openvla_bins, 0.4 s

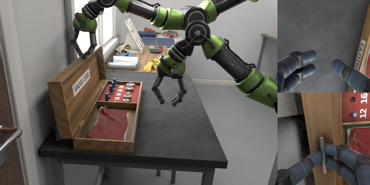R -219 -155 964, -15 92 36, 99 16 0, 0, tips 0 -9 145, 12 8 146, -12 8 146. L 100 25 826, -3 93 36, -100 -4 4, 23, tips 0 21 145, 12 -19 147, -12 -19 147. Base. Camera 464, 3 -93 -36

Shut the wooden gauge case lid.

150 127 126 130 122 142 0 128 128 128 128 128 128 128 128 128 128 128 128 128 128 128 46 128 128 128 128 128 128 128 128 128 128 128 128
